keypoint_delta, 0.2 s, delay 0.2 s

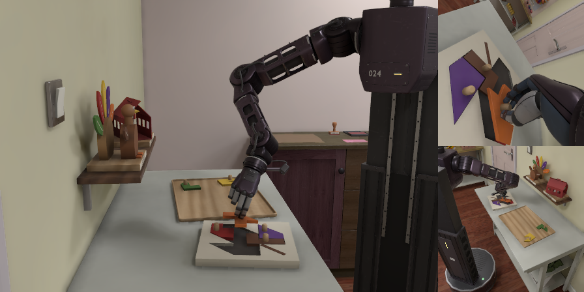R 58 416 1122, -31 95 8, -24 1 -97, 10, tips 13 25 105, 20 48 105, 5 47 105, -8 34 53, -18 33 48. Base. Camera 489, 0 21 98, 100 0 0

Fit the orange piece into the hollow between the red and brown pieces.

R501508498497499491501499511t500503499i500499500m501499500r500500500l500500500 B500500500
